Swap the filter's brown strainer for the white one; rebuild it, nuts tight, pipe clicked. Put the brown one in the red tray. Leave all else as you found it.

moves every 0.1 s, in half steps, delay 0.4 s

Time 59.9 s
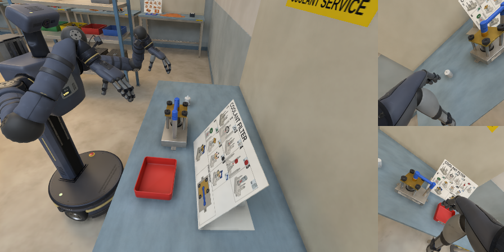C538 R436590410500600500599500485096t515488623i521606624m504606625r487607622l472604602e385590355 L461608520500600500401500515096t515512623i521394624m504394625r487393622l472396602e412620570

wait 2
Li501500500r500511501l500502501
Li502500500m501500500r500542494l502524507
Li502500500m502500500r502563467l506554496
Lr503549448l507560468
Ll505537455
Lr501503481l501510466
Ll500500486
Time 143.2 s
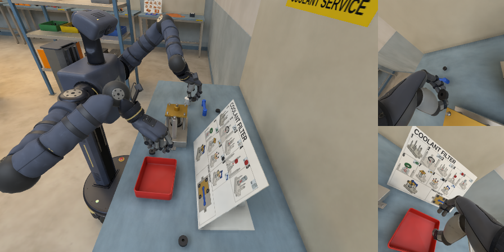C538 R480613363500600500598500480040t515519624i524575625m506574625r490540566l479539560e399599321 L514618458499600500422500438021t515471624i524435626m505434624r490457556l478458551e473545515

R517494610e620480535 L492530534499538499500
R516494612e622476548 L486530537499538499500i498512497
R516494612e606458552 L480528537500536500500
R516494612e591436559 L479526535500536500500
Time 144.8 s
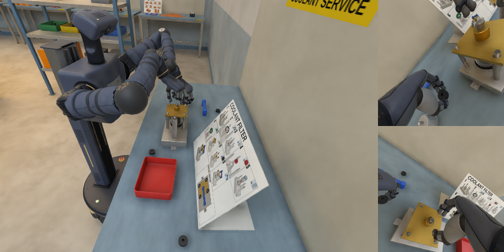C538 R492614444500600499598500480040t515519624i524575625m506574625r490540566l479539560e462569367 L501641487500600500411500545022t515472624i524435626m506434624r490457556l478458551e463571573

R500514500t500505500m500496500 L466514531500538500500e446556540
Rt500505500i500496500 L466514531500536500500e446544531
Rt500504500i500496500m500496500 L466516531500536500500
Rt500504500i500496500m500496500 L466516528501538501500
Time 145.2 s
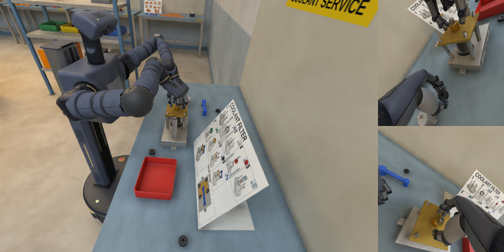C538 R492623446500600500598500480040t515519624i524575625m506574625r490540566l479539560e466573370 L494644493500600500427500569022t515472624i524435626m506434624r490457556l478458551e452583585

Ri500496500 L467518530501538501500t502484496i499513496m500504499
Rt500504500i500496500m500496500 L469520528500538500500
Rt500504500i500496500m500496500 L473526524500538500500t502485496i498512496m500503499
Rt500499500i499498500m500499500 L479532518500536500500
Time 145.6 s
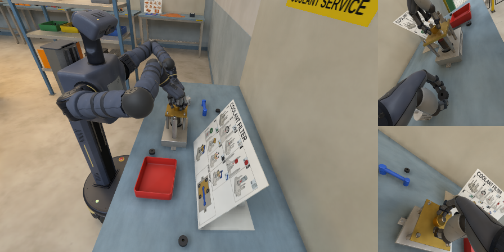C538 R492624446500600500598500480029t515525624i524569625m506569625r490540566l479539560e466574370 L486647500500600500449501586022t515472624i524435626m506434624r490457556l478458551e440593592

Rt501507498i499497499m500498499l500500499 L489532511500522500500t503485496
Rt502516495i498493498m500494497r500500497l500500497 L496526504501510501500t502489497i498509497
Rt502523492i498490496m499491496 Lt501496499i500503499m500501499
Ri499490497r500500497l501500497 Lt500501500i500499500m500499500
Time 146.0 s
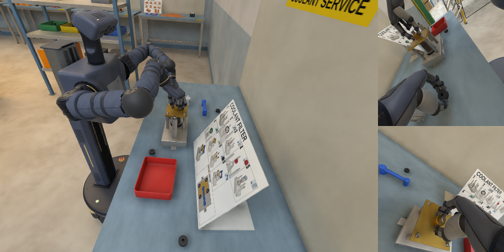C538 R492624446500600500598500480023t515528625i524565625m506566625r490540566l479539560e466574370 L480652506500600500475500597022t515472624i524435626m506434624r490457556l478458551e432599595

Rt502521493i499489497m500491497r500500497l501500498 L500502500t500502500i500498500m500497501
Rl500500498 Lt500503500i500497500m500496501
Rr500500497l500500498 Lt500504500i500496500m500495500
Rl500500498 Lt500506500i500492500m500494501r500502504l500502504
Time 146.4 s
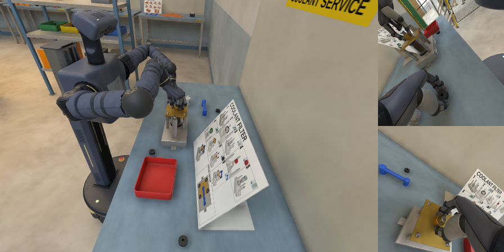C538 R492624446500600500598500480020t515530624i523565625m506565624r490540563l479540557e466574370 L479657507499600500482500598023t515473625i524435626m506434623r490457556l478458551e432600595

Rr499501497l500501498 Lt500504500i500494500m500497501r500501504l500501503
Li500497500r500502507l501502506
R500496500 L501496499t501503500i500498500m500498500
R500484500r500501499l500501498 L501478499t501511500i499490500m500489500r499500503l501501504
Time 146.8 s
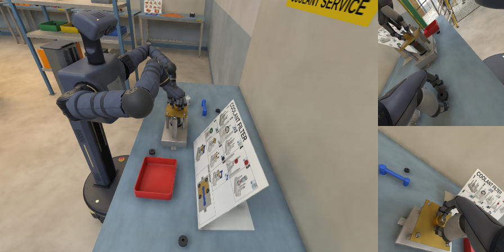C538 R492624446500600500598500480020t515530624i524564625m506565624r491540560l479540554e466574370 L479657507499600500482500598032t514477625i524431626m506429624r490457556l478458551e432600595

R500470500 L503458503t500518500i499483500m500482500r500500502
R499458499 L511444511500504500500r500500502l500500502
R499450493m499490496r500501499 L523438520500506500500l500500501
R497448475 L537432531500508500500r500500501
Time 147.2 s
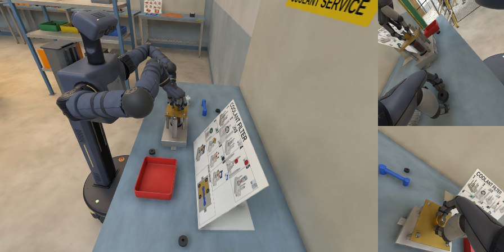C538 R492623446500600500598500480020t515530624i524564625m506565625r490541558l478541553e466574370 L479656507499600500482500598041t515481625i524425626m506425625r490460563l479461557e432600595

R496452453 L547430541500508500500
R490462431e456490436 L551428542500508500500
R487472411 L551428542501508499500
R487482400 L551428542501508499500
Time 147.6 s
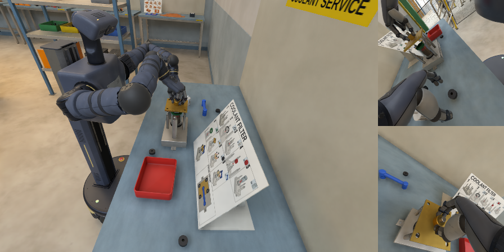C538 R492614445500600500598500480020t515530624i524564625m506565625r490542556l478542551e464570369 L482644510500600500485500599074t515498625i523409626m506409625r490459565l479461559e432599595

R486494395 L550430541501508501500
R487500394 L547438538501508501500
R489502395 L540446534500506500500
R487510397e412540429 L528460525500504500500
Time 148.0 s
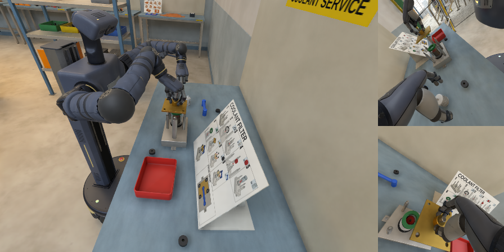C538 R490607429500600500598500480020t515530624i524564625m506565625r490542556l478542551e455569356 L494628519500600500491500600075t514498625i523409626m506409625r490459566l479461559e435595594

R486520398e405540436 L518476516
R486528398 L508488508
R486534401
R487536402 L500500500
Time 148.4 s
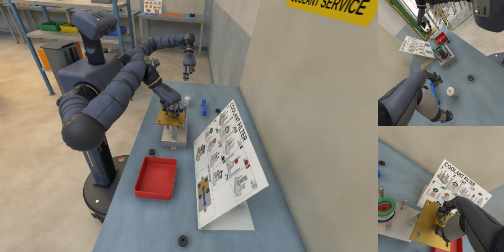C538 R488608405500600500598500480020t515530624i524564625m506565625r490542556l478542551e439577338 L503615527500600499496501600075t514498625i523409626m506409625r490459566l479461559e441590592

R489536404
R489536401
R487536402
R487536402
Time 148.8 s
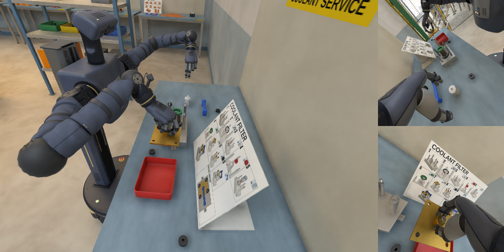C538 R484616381500600500598500480020t515530624i524564625m506565625r490542556l478542551e413590324 L505613529500600500497500600075t514498625i523409626m506409625r490459566l479461559e443588591

R487536402
R487536402
R487536402
R487536402
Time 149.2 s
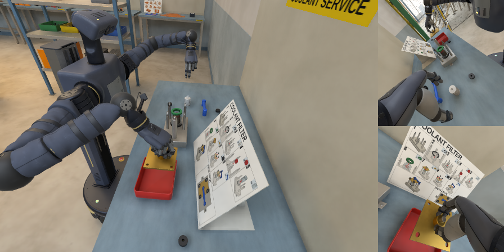C538 R482623362500600500598500480020t515530624i524564625m506565625r490542556l478542551e397597321 L505613529500600500497500600075t514498625i523409626m506409625r490459566l479461559e443588591

R487538402e456512510
R489542404t501520493r500501500e467512507
R489544407e476508507 Le501494499
R490548414e483504506
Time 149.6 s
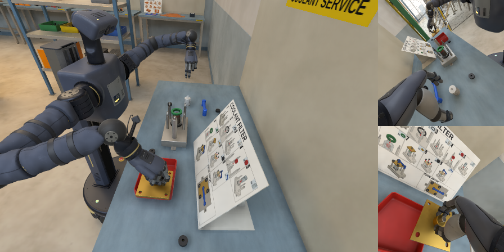C538 R479632337500600500598500480020t515530624i524564625m506565625r490542556l478542551e379601323 L505613529500600500497500600075t514498625i523409626m506409625r490459566l479461559e443588591

R490550422
R491552443
R496546465
R499534484
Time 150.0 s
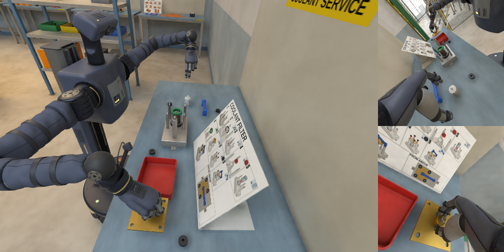C538 R477643317500600500598500480020t514530624i524564625m506565625r490543556l478542551e373603324 L505613529500600500497500600075t514498625i523409626m506409625r490459566l479461559e443587591

R499524496t501515496i498492498m500492497
Rt500505499i499497499m500497499
R499502501t500499500i500501500m500501500
Rt500499500i500502500m500502500
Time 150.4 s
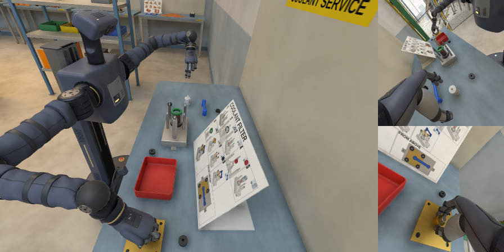C538 R476653308500600500598500480020t514530624i524564625m506565625r490543556l478542551e373602324 L505613529500600500497500600075t514498625i523409626m506409625r490459566l479461559e443588591

Rt500498500i500503500m500503500
Rt500496500i500504500m500504500
Rt501491500i500508500m500508500r500498503l500499504
Rm501506500r500499503l500499503
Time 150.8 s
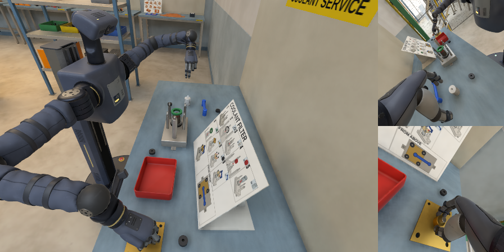C538 R475655308500600500598500480023t514528624i524565625m505566625r490543556l478542551e373602324 L505613529500600500497500600075t514498625i523409626m506409625r490459566l479461559e443588591

Rt501495500r500498506l501498506
Rr500500504l500500503 L499500496
Rr500500504l500500503 L496500473500502500500
R500496500r500500502l500500502 L493502445
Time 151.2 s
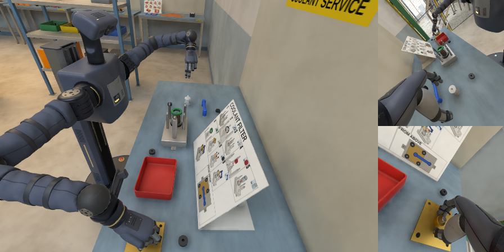C538 R475655308500600500598500480036t515522624i524572625m505573625r490542558l478541553e373602324 L505613529500600500497500600075t514498625i523409626m506409625r490459566l479461559e443588591

R500476500r500500502 L487504417
R501456501t500496500i500505500m500504500 L484504400500502500500
R501446513t500495500i500506500m500506500r500499501l501500501 L484504391e541464470
R503446531r500499501 L484506388500502500500e545458463
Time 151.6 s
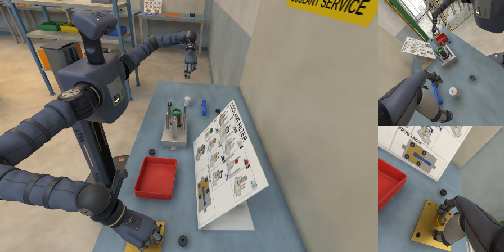C538 R475655308500600500598500480041t515519624i524574625m506575625r490541563l478540557e373602324 L504613525500600500498500600075t514498625i523409626m506409625r490459566l479461559e444587590

R504446555r500499501 L482506388e549460456
R506446576 L482506388499502499500e551460449
R507446589l500499500 L483504390499504499500
R507446592 L483506390
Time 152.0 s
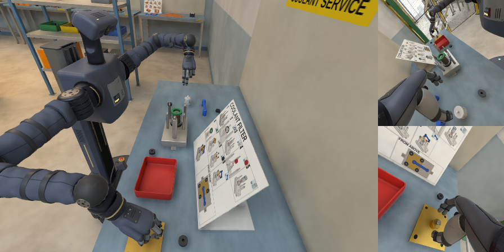C538 R476645310500600500598500480050t515515624i524579625m506579625r490541565l479540559e373602324 L501614503500600500499500600075t514498625i523409626m506409625r490459566l479461559e451582585

R507446592 L484512388e554466429
R507446592 L486518390497502500500e549466422
R509446593 L486526395e547472419
R509448593 L486532404499502499500e542480421
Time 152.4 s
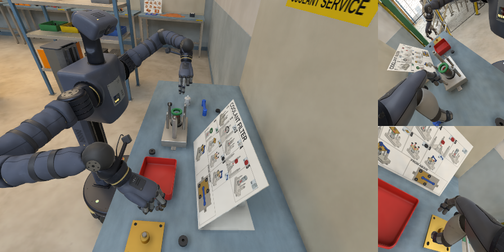C538 R477633327500600500598500480052t515514624i524580625m506581625r490540566l479539559e374602324 L497615479500600501501499600075t514498625i523409626m506409625r490459566l479461559e463573574

R507452586 L490538425e534492435
R506458576 L493544451e525502455
R504466558 L496548476e518510473
R503478537500502500500 L499546493e511512489
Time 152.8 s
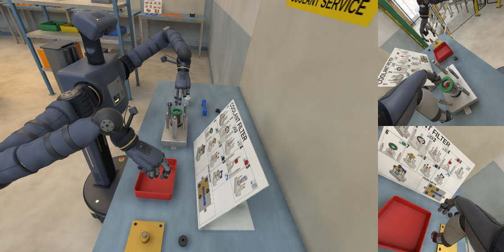C538 R479622347500600500598500480052t515514624i524580625m506581625r490540566l479539559e383600322 L494620455500600501503499600075t514498625i523409626m506409625r490459566l479461559e474565557

R501490518 L500538500e507512496
L500528500t501497500i500502500m500504500e506510497
Lt501496500i500503500m500505500e503504500
L500504500t500496500m500505500
